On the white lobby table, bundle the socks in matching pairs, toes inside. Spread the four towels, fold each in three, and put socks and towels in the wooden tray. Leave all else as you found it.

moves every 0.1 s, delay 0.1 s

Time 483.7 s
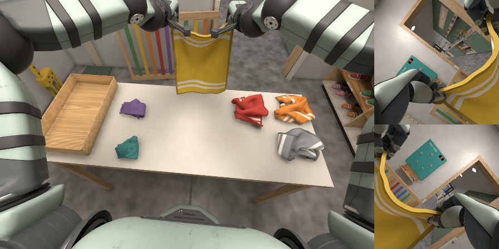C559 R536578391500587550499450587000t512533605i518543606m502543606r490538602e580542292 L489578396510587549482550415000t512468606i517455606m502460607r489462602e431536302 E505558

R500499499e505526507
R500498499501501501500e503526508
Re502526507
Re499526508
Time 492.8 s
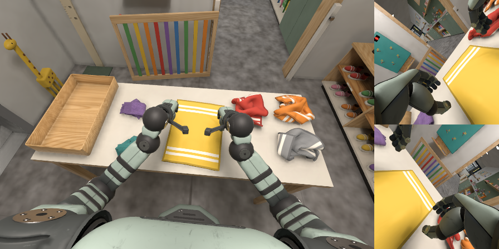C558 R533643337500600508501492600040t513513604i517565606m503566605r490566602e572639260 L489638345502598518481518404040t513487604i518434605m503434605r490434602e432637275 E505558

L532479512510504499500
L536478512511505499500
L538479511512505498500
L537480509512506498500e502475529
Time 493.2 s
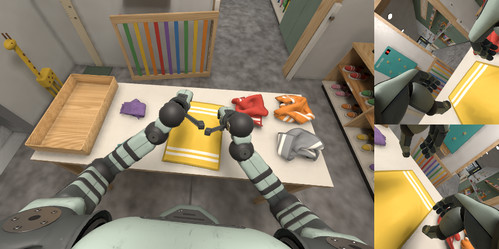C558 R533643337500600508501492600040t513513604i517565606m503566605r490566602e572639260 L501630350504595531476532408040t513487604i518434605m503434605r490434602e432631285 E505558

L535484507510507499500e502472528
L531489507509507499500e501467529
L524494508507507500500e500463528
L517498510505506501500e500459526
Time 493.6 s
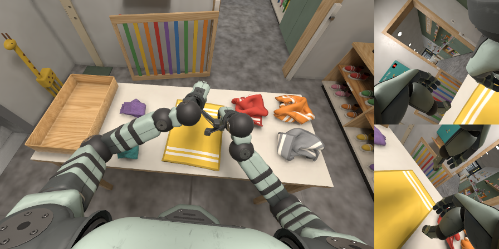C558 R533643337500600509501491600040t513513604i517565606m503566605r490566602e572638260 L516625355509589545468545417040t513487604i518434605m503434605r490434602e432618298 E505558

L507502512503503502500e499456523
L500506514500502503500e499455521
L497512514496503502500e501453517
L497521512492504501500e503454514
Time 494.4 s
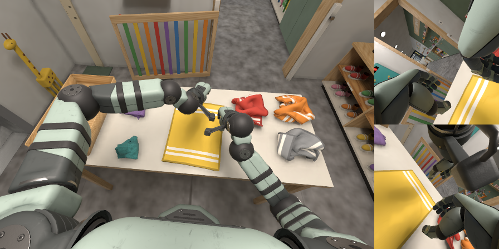C559 R533643337500600508501492600040t513513604i517565606m503566605r490566602e572639259 L515638364509595530457531415040t513487604i518434605m503434605r490434602e434582313 E505558

L470514512486495502500e504470502
L468509513488493502500e504474500
L468504513490491502500e505476499
L470500511492491502500e504481499
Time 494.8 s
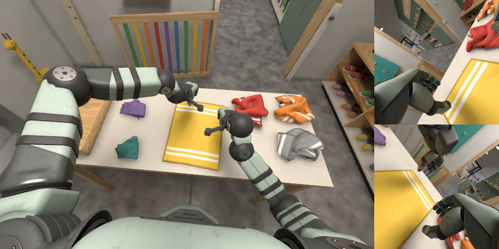C559 R533643337500600508501492600040t513513604i517565606m503566605r490566602e572638259 L503644369504599512465513407040t513487604i518434605m503434605r490434602e435568313 E505558

L473497510494492502500e502484498
L478497507496494502500e502489499
L485497505497495501500e503492499
L492498502
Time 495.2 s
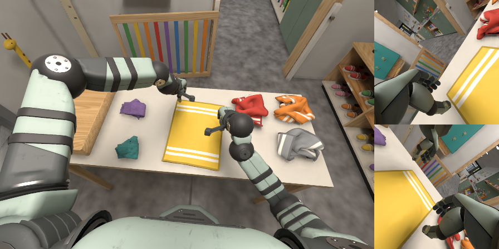C559 R533643337500600509501491600040t513513604i517565606m503566605r490566602e572639259 L492643373501600505475505403040t513487604i518434605m503434605r490434602e435561312 E505558

L497499500
L500499499500500500500
L500499499
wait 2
R499498500501500500500
R497496503502501500500
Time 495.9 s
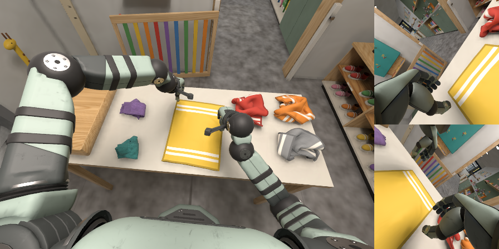C559 R533643337500600509501491600040t513513604i517565606m503566605r490566602e572638259 L491643374501600503476503403040t513487604i518434605m503434605r490434602e436560312 E505558

R494493507504502501500
R490490511506502502500e499495509
R487486514507502502500e499494512
R484484516509503503500e501491516
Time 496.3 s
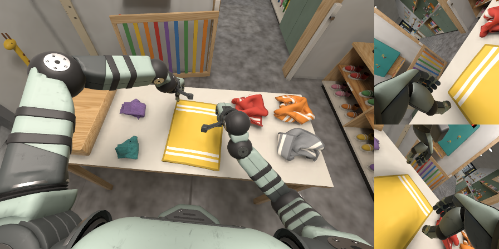C559 R530640341499599515504485599040t513513604i517565606m503566605r490566602e573637262 L491643374501600503476503403040t513487604i518434605m503434605r490434602e436560312 E505558

R481481519511503504500e503488520
R478479520512502505500e503485521
R476477521513502506500e503482523
R475477521513501508500e504480523
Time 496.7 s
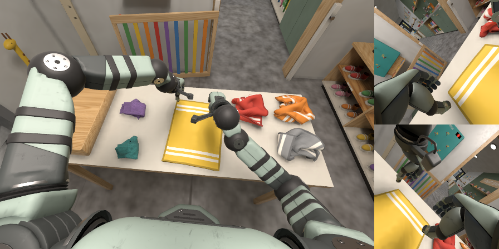C559 R522632350494595531509470595040t513513604i517565606m503566605r490566602e575631271 L491643374501600503476503403040t513487604i518434605m503434605r490434602e436560312 E505558

R474477520513500509500e505478523
R474479519512499510500e505475523
R476481518511498511500e506472523
R478483517510497511500e507469522
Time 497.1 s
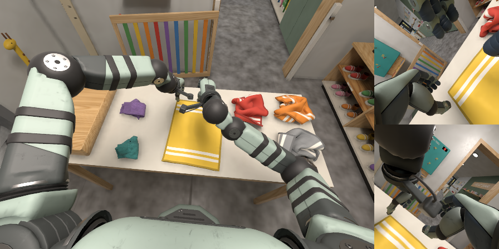C559 R511622360483586547513454588040t513513604i517565606m503566605r490566602e578621281 L491643374501600503476503403040t513487604i518434605m503434605r490434602e436560312 E505558

R481488515507497511500e506468520
R484492515505496510500e506465519
R487497514502494508500e506462517
R491504513499492505500e505458516
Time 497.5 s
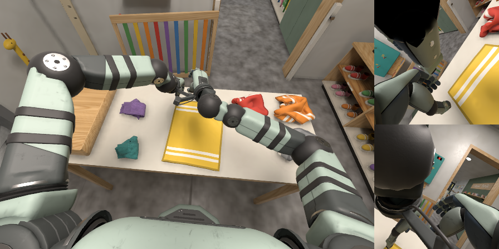C559 R503618368468578554516448584040t513513604i517565606m503566605r490566602e581606290 L491643374501600503476503403040t513487604i518434605m503434605r490434602e436559312 E505558

R496514510495490501500e504456514
R503524506491489495500e502459511
R512532502488490489500e500461509
R523535499486491484500e496462507
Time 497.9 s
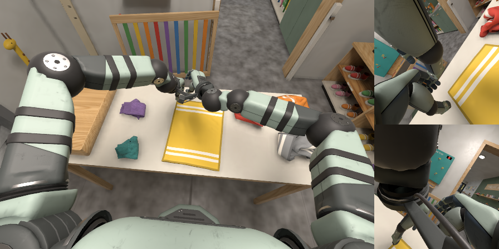C559 R502626371463583542502456590040t513513604i517565606m503566605r490566602e583588296 L491643374501600503476503403040t513487604i518434605m503434605r490434602e435560312 E505558

R533533497484494483500e496463506
R540528497484498484500e495469504
R544521498486501485500e495472501
R544514498488503487500e496476500
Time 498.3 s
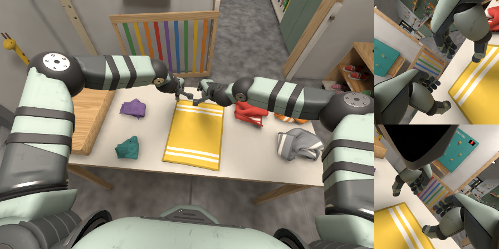C559 R520640370485597517488481597040t513513604i517565606m503566605r490566602e582570298 L491643374501600503476503403040t513487604i518434605m503434605r490434602e435559312 E505558

R541508498489505489500e495480500
R536504498491506491500e496484499
R527500498494505494500e497490500
R517499498497503496500e498494500
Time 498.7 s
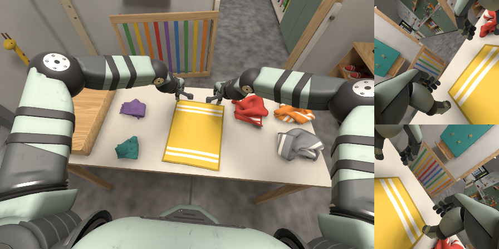C559 R535643369497600506494494600040t513513604i517565606m503566605r490566602e581564297 L491643374501600503476503403040t513487604i518434605m503434605r490434602e435560312 E505558

R508499498498502498500
R502499499
R499500499500500500500
R499499499
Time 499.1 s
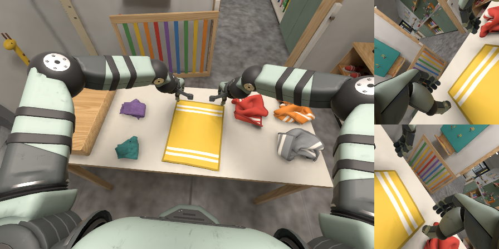C559 R538643369500600503496497600040t513513604i517565606m503566605r490566602e581562297 L491643374501600503476503403040t513487604i518434605m503434605r490434602e435560312 E505558

hold
hold
R501511502500503500500t500502500i500498500m500498500r500498500 L501511503t500498500i500502500m500502500r500502500
R501523505500505500500t500505500i500497500 L502524508500499500500t500496500i500503500
R501530506500506500500t500501500i500499500 L502531511t500499500i500502500r500501500
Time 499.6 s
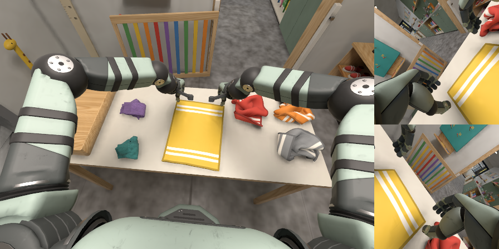C558 R538646370500600503499497600038t513514604i517565606m503565605r490565602e580563298 L491646375501600503476504403038t513486604i518435605m503435605r490435602e436561313 E505558

R502530506500506500500 L502530512500499500500
R502529505500507500500t500499500 L502529511t500501500
R502528505500507500500 L502528510500499500500
R502528505500506500500 L502528510
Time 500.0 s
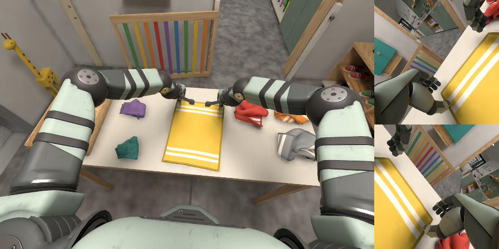C559 R539659372500600503508497600036t513515604i517564606m503564605r490564602e575571300 L492659380501600503478503403036t513485604i518437605m503436605r490436602e442570314 E505558

R502526505501506500500 L502527509500499500500
R501516503 L501517505
R500505500
R500499498500500500500
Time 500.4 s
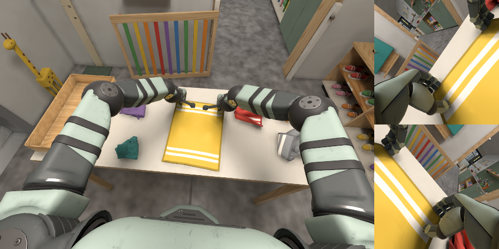C559 R540668374500600503514497599036t513515604i517564606m503564605r490564602e570579301 L493669383500600502479502402036t513485604i518437605m503436605r490436602e449580313 E505558

hold
hold
hold
R500501499 L500501499
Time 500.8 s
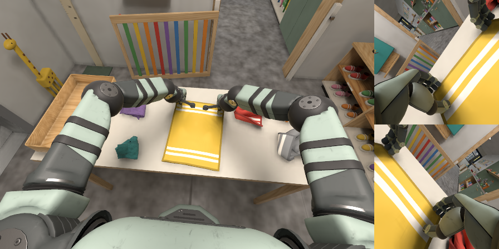C559 R540668375500600503514497599036t513515604i517564606m503564605r490564602e570580302 L493668383500600503479503402036t513485604i518437605m503436605r490436602e449580314 E505558

R500503499 L500503499
R500503499 L500504499
R500503499 L499504499
R500504499 L499503498
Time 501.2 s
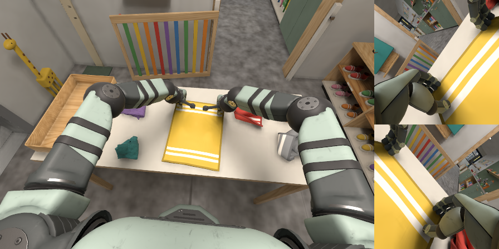C559 R540669375500600503514497599036t513515604i517564606m503564605r490564602e569580302 L493670383501600503479503402036t513485604i518437605m503436605r490436602e449581313 E505558

R500504498 L500503498
hold
hold
Ri500499500
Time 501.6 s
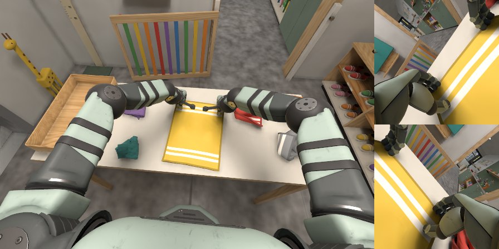C559 R540670375500600503514497599036t513515604i517564605m503564605r490564602e569581302 L493671384500600503479503402036t512485604i518437605m503436605r490436602e450582314 E505558

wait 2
R500502499501500500500 L499501499
R500502498i501500500 L499502499501500500500
R500502498501500500500
L500502498501500500500i500499500
Lt500500501
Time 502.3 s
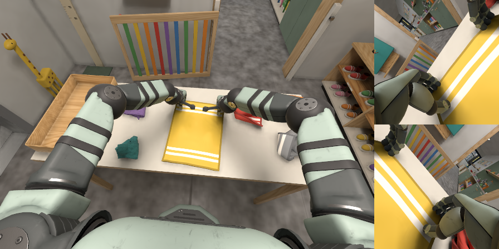C558 R540670375500600504514496599036t512515604i518563606m503564605r490564602e569581302 L493671384500600504479504402036t513485604i518437605m503437605r490436602e450582314 E505558

hold
Rt500501500i500498500m500498500r500498500 L499502499t501499501i500502500m500502500r500502500
Rt500505500i499494500m500495500r500495500 Lt501495500i500505500m500505500r500505500
Rr500495500 Lt501494500i500505500m500505500
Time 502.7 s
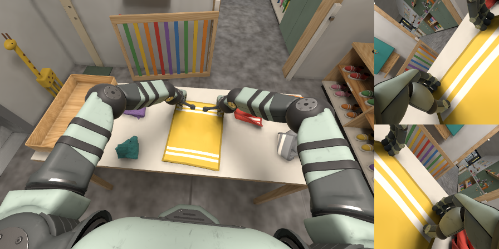C558 R540670375500600504514496599035t512515604i518563606m503563605r490563602e569581302 L493671384501600504479504402035t512485605i518437605m503437605r490436602e450582314 E505558

Ri500494500m500495500r500495500 Li500506500m500505500r500505500
Rt500504500i500494500m500495500r500495500 Lt500494500i500506500m500505500r500505500
Rt500504500i500494500m500495500r500495500 Lt500493500i500506500m500505500r500505500
Rt500505500i500494500m500495500r500495500 Li500506500m500505500r500505500
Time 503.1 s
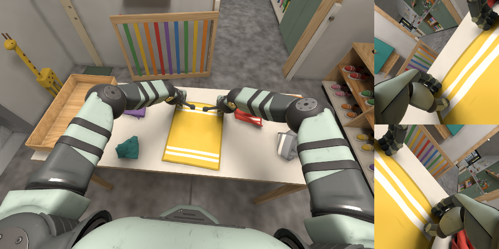C558 R540670375500600504514496599025t512518605i518555606m503557605r490557602e569581302 L493671384501600504479504402025t512481605i518444606m503444605r490443602e450582314 E505558

Rt500505500i500493500m500495500r500495500 Lt500493499i500506500m500505500r500505500
Rt500506500i500493500m500495500r500495500 Lt500492499i500506500m500505500r500505500
Rt501506500i500493500m500495500r500495500 Li500506500m500505500r500505500
Rt501506500i500492499m500495500r500495500 Lt500494500i500507500m500506500r500505500
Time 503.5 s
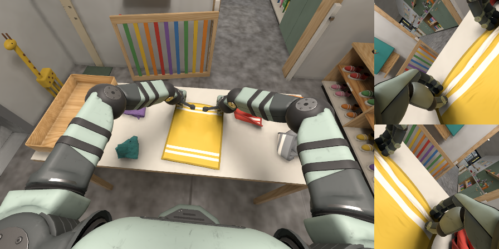C558 R540670375500600504514496599013t512523605i518547606m503550605r490550602e569581302 L493671384501600504479504402012t512474605i518451606m503450606r490450602e450582314 E505558

Rt501506500i500492499m500495500r500495500 Lt501494500i500507500m500506500r500505500
Rt500507500i500493498m500495500r500495500 Lt501497499i500509498m500507499r500505500
Rt500508499i500494498m500494499r500494500 Lt501498499i500508497m500508498r500505500
Rt500503499m500494499r500494500 Lt501496499i500504499m500504498r500505500
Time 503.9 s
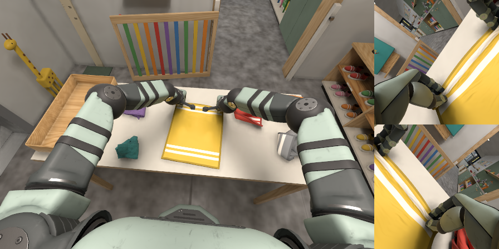C558 R540670375500600505514495599005t512525606i518540605m503546606r490544603e569581302 L493671384501600504479504402006t512474605i518458605m503454607r490456602e450582314 E505558

Rm500493499r500494500 Lt502484496i499508497m500505497r500506500
Rm500493499 Lt503473490i498513494m501508495
Rt501512497i499495498m500498498 Lt504466484i497518491m501510494
Rt502524492i498489495m501496496 Lm501511494
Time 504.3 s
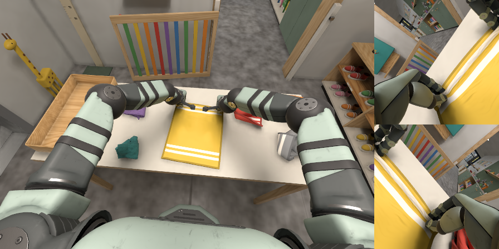C558 R540670375500600505514495599003t512524605i518539605m503542606r489538603e569581302 L493671384501600504479504402003t513472605i518459605m503454606r489461603e450582314 E505558

Rt504533486i497484492m501493495 Lt504469485
Rt504533484i497482490m501492495
Rt504532485 Lt504468485
hold
hold
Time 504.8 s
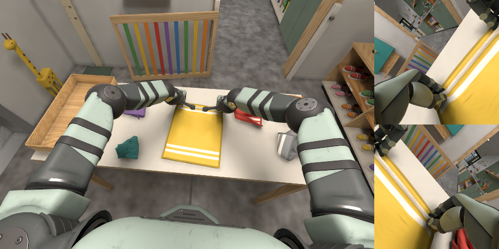C558 R540670375500600505514495599000t513529605i518541605m503541604r490538603e569581302 L493671384501600504479504402000t513471605i518458605m503457604r489461602e450582314 E505558

R501500497500500499500i497481490 L499500498i497519490
R500498496 L499497497m501508496
R500497496501500500500t503531485 L499495496501500500500
R500494495 L498493495
R499489491502500500500e509497498 L497488491502500499500
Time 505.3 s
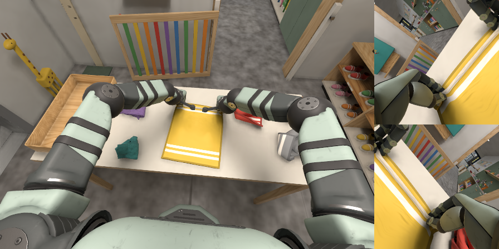C559 R540669374501600505514495599000t513529605i518541605m503541604r490538603e571580301 L493670382501600505479505402000t513470605i518458606m502458604r489461602e448580313 E505558

R498483487503500499500 L497483487503500499500
R498481484504500499500 L497481484504500499500e483486500
R498481484504500500500 L497482484504500499500e483488500
R498485485504500500500 L497485485504500499500e486490499
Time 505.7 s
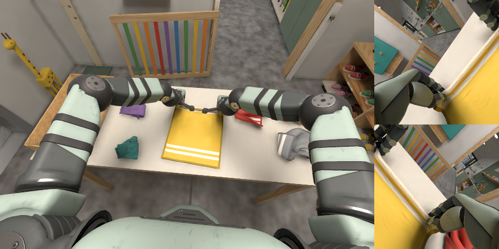C559 R539663370501600509514491599000t513529605i518541605m503541604r490538603e575576300 L492664378502600508479509403000t513470605i518458606m502458604r489461602e442574314 E505558

R498487486504500499500 L497487486504500499500e487493499
R498489486504500499500 L497489486504500499500e489493499
R497488487505500499500 L497488487505500499500e490492498
R498489486505500499500 L497488486505500499500e491492498
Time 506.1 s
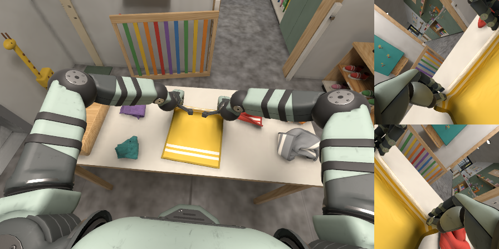C559 R538658364502599515514485598000t513529605i518541605m503541604r490538603e579572299 L491658373503599514479515403000t513470605i518457606m502458604r489461602e436570313 E505558

R498491485504501500500 L497490485505500499500e490496498
R498493485505501500500 L497493485505500499500
R498497484506500499500 L497498484505500499500
R498500483506500499500 L497500484506500499500
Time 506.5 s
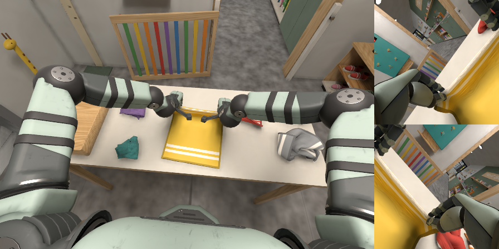C559 R537654359503597522514478596000t513529605i518541605m503541604r490538603e581571298 L490654368505597522479522405000t513470605i518457606m502458604r489461602e431567312 E505558

R498500485505500499500 L497500486505500499500
R498500490503500499500 L498500490503500500500
hold
hold
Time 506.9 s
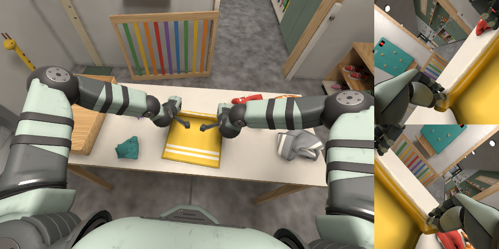C559 R536654354504596529514471595000t513530605i518541605m503541605r490538603e582572298 L489655362506596528480529406000t513470605i518457606m502458604r489461602e429568312 E505558

hold
hold
hold
R499503492502500500500 L498503492502500499500
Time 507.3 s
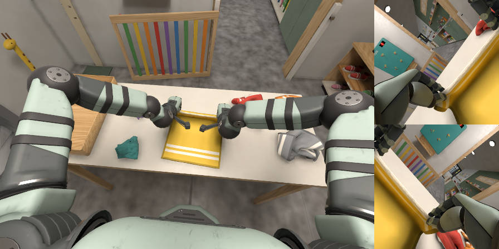C559 R536654354504596529514471595000t513530605i518541605m503541604r490538603e582572298 L489655362506596528479529406000t513470605i518457606m502458604r490461602e429568312 E505558

R498508485504500500500 L497508486504500499500
R497510482505500499500 L497510483505500499500
R497510483505500499500 L497510483505500499500
R498511486504500499500 L497511486504500499500
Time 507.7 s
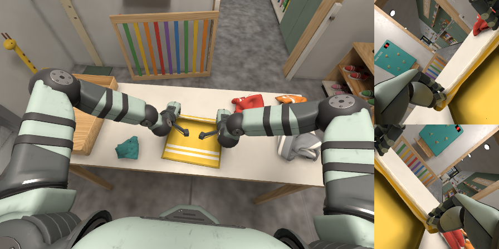C559 R535658348505593535513465593000t513530605i518541605m503542605r490538603e581577299 L488658356507594534480535409000t513470605i518457606m502458604r489461602e429570312 E505558

R498511489504500500500 L498512489504500499500
R498512490504500500500 L498512491504500499500
R499511491503500500500 L498511491503500499500
R500509493502500500500 L499509494502500500500
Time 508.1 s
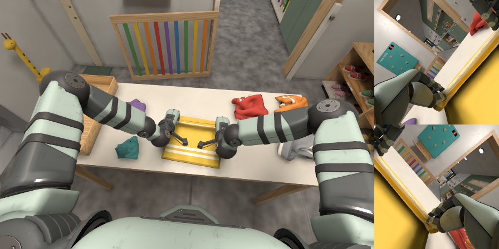C559 R534662344505592540513460591000t513530605i518542605m503542605r490538603e579579299 L487663353508592539480540410000t513470605i518457606m502458605r489461602e432571313 E505558

R500507496502500499500 L499508496502500500500
R500507497 L499507498
R500506498501500500500 L499506498
R500504499 L500504498501500500500
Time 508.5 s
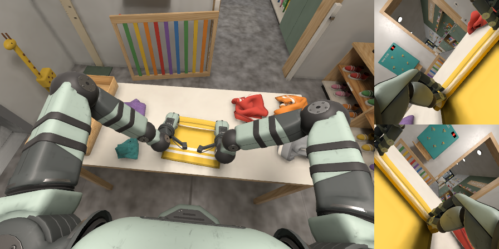C559 R534666343506591542513458590000t513530605i518542605m503542605r490538603e577581300 L487666352509591541480541411000t513470605i518457606m502458605r490461602e436573313 E505558

R500501499 L500501499
hold
hold
R499500497496500500500t503529486r500501500 L500500497495500501500
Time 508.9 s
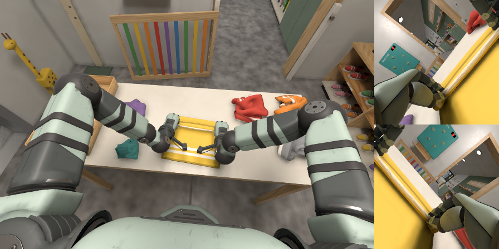C559 R534667343506591542513458590000t513530605i518542605m503542605r490538603e575581300 L487667352509591541480542412000t513470605i518457606m502458605r490461602e437573314 E505558

R499500495491500501500t502520491i498490495m501499498r499507501 L499501495491500502500t502480491i498511494m502501498r499494501
R499500494488500502500t500500498i500507500m500512500r498520502 L499501494489500502500t500500499i500494500m501489501r499484501e475509495
R499500494488500502500t499486500i500520500m500517500r499521500 L499501494488500502500t500515500i500483500m501482501r500478500
R499501494488500501500t500483501i501520500m501516501r500518499 L498500494488500503500t501518500i501483500m501485500r501480499
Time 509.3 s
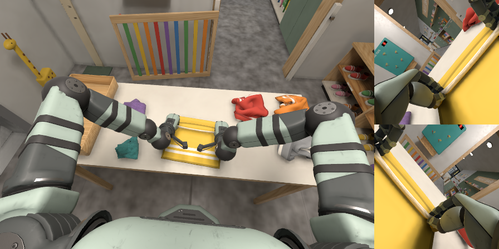C559 R534667341504595530514470594004t513530604i517546606m503547604r488550604e579581299 L487668350506595529480530407005t512469604i517453606m503451605r489452603e430575312 E505558

R499501493489500501500t500484501i500517499m501514501r502509498 L499500494489500503500t500516500i500483499m501487500r501489499
R499500492491500501500t500493500i500507499m501508500r501506499 L500500493491500502500t500507500i500492499m500494500r500494499
R498499492493500501500t500498500i500502500m500504500 L499500492493500501500t500501500r500498500
R498499492494500501500t500501500 L499499491494500501500
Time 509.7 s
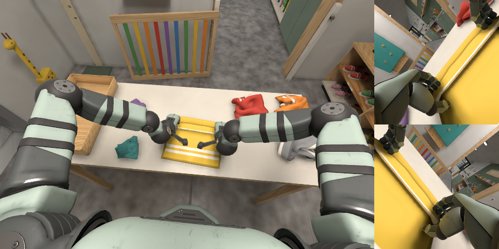C559 R533668338502599515514484598037t513514605i518564605m504564605r489563602e581581298 L486668347503599515479515403037t513486604i518436605m503436605r489437602e426576311 E505558

R498500491494500501500t500501500e504502499 L499500491494500502500i500501500
R498500491494500501500i500499500 L499500491495500502500
R499500490494500501500 L499500491495500501500
R498499491495500501500 L499499491494500501500
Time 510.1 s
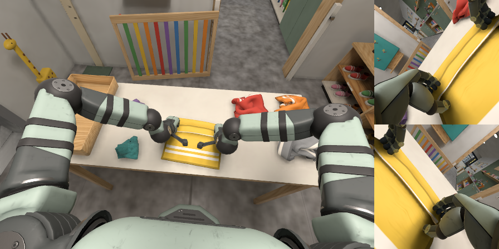C559 R533668334501600506515494599036t513515604i518564605m503564605r489564602e582582298 L485669343501600506479507402036t513485604i518436605m503436605r489436602e427575311 E505558

R498500491495500500500 L498499491494500501500
R498500490496500500500 L498500490e497502500
R498500488i500499500 L498500488
R498499487 L498500487
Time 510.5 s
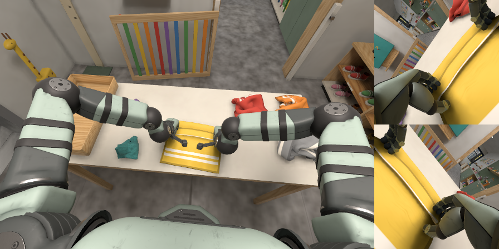C559 R532668331500600500515500599036t513515604i518564605m503564605r489564602e581581298 L485669339500600500479500402036t513485604i518436605m503436605r489436602e426575311 E505558

R498500487m500499501 L498500488i500500501
R498500488 L498500488
R498499487i500499500 L498499487m501500500
R497496487 L497496487
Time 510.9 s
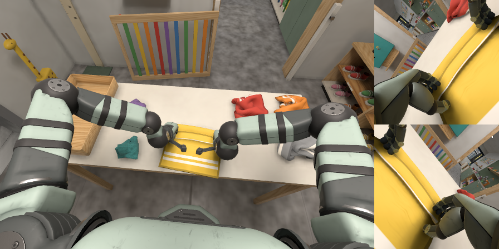C559 R531668325500600500515500599036t513515604i518564605m503564606r489564602e580582298 L484669334500600500479500402037t513485604i518436606m503436605r489436602e425575311 E505558

R497494486 L497493487
R497492487e492492505 L498491488
R498490488m500500499e489487505 L499490488i500500499m499500500
R499485489e487479505 L499486489
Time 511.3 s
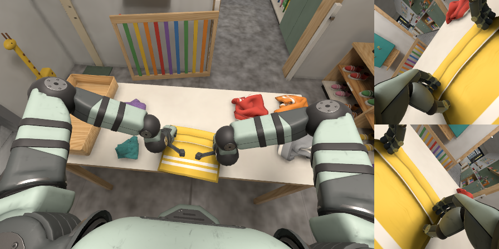C559 R530665320500600500514500599035t513515604i518563605m503563606r489564602e576579300 L483666329500600500479500402036t513485604i518436606m504436605r489436602e425574311 E505558

R499481490e486474505 L498482490
R499479490i500501500e486473505 L498479490
R499481490e487473502 L499480491
R500488493 L500487494
